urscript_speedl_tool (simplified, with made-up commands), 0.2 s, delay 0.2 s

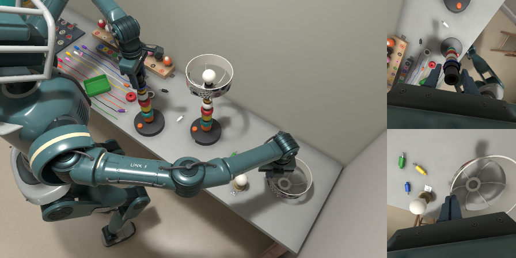R 261 943 397, 0 100 0, 100 0 -3, 2. L -190 749 661, 0 100 0, -30 0 -95, 48. Base. Camera 1026, 0 85 53, 100 1 0

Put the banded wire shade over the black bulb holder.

right: speedl(in_tool([-0.001, -0.105, -0.164, 0.01, 0.04, -0.23]), a=5)
right: rq_move(255)
left: speedl(in_tool([-0.011, -0.012, -0.174, 0.00, 0.00, -0.02]), a=5)
left: rq_move(144)
set_base([0.000, 0.000, 0.00])
